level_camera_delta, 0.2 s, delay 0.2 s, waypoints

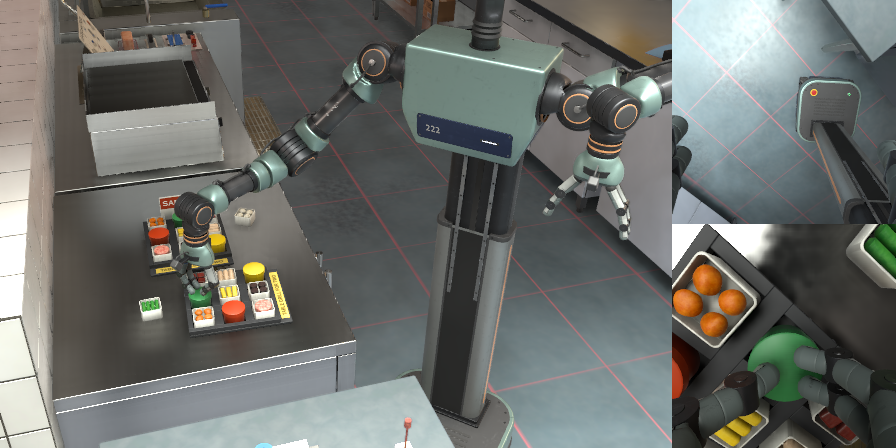R -319 1166 1481, -3 100 0, -86 -3 51, 10, tips 0 -12 141, 12 15 144, -12 17 143. L 501 785 1234, 0 100 0, -88 0 47, 126, tips 0 75 145, 12 -74 147, -12 -74 147. Base. Camera 1226, 1 55 84, 100 -2 0

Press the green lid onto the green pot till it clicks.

R505510500500501497490t500504499i500496500m500495501 L496499498500500500500 B500499500
